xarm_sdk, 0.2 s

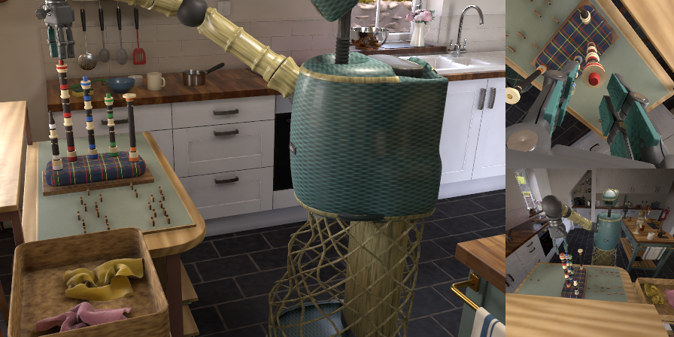R 906 -262 447, 0 0 -100, 58 -82 0, 38. Base. Camera 724 1599 741, -22 -91 -36, -97 23 1
arm.set_servo_cartesian([906.1, -262.1, 447.0, 179.9, 0.2, 35.2])
arm.set_gripper_position(285)
base.move(0.0, 0.0, 0.0)

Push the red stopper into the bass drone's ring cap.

arm.set_servo_cartesian([871.8, -267.1, 457.6, 179.9, 0.3, 31.7])
